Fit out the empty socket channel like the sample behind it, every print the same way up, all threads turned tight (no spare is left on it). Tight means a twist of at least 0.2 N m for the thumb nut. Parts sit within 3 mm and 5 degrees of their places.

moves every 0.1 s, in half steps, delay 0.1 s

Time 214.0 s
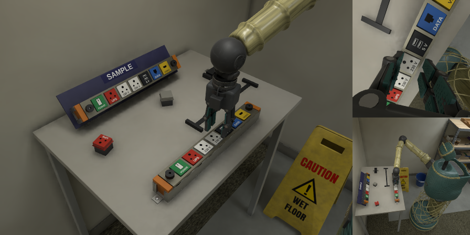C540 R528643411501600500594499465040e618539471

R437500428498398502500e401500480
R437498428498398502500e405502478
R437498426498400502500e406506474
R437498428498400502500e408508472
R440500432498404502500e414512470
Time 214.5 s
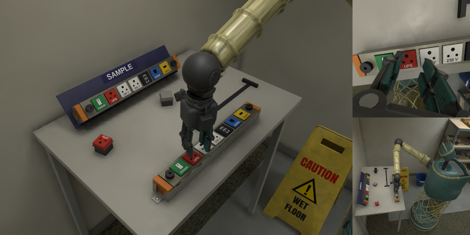C540 R511643391501600500583499556040e591540464

R444500436500412502500e424512473
R455500447500426502500e437512476
R465500460498442502500e455510481
R478500474498462502500e473508488
R489500487500480502500
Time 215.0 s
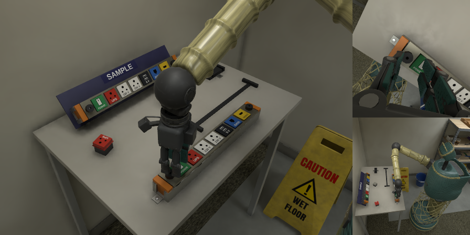C540 R498644376501600500527500596040e575542458

R494498494500492502500
hold
hold
hold
hold
R500500500500496500500
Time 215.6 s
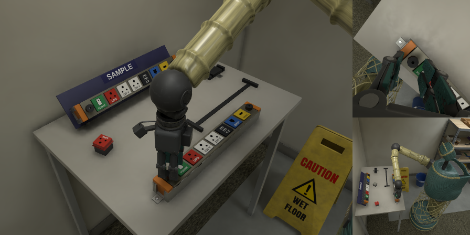C540 R497643375500600500522500598040e575542457

R500500500500492500500
R500502502500484500500
R500506504500476500500
R500518504500472500500e498518504
R498528502500476500500e494524504
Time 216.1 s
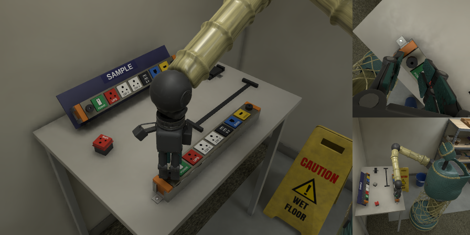C540 R497645376500600500505500600040e575544458

R498528500500484500500e492520501
R498520500e492514499
R500510500500498500500
hold
hold
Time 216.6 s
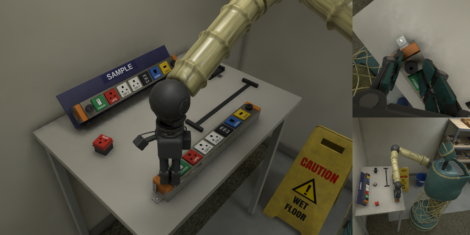C540 R497650376500600500497500600040e573547458

R500500498500500500478
R500500498
hold
hold
hold
